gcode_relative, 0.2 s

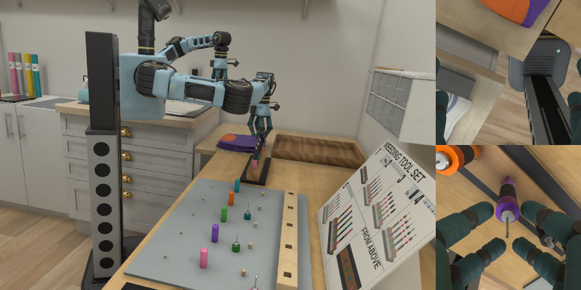R 508 -81 143, -1 0 -100, 30 -95 0, 22, tips 18 -20 131, 19 18 131, -19 11 128, -19 -10 128. L 393 225 299, 0 0 -100, 0 -100 0, 112, tips 19 66 131, 19 -66 131, -19 -66 131, -19 66 131. Base. Camera 66 -1250 466, 22 93 -29, 98 -21 6

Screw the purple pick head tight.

T1 G91 G1 X5.5 Y-5.7 Z0.2 A0.2 B-0.4 C24.4 S23.2
T1 M100 (index) 0.0 1.4 0.1
T1 M100 (middle) 0.0 4.7 1.6
T1 M100 (ring) 0.0 -5.4 2.2
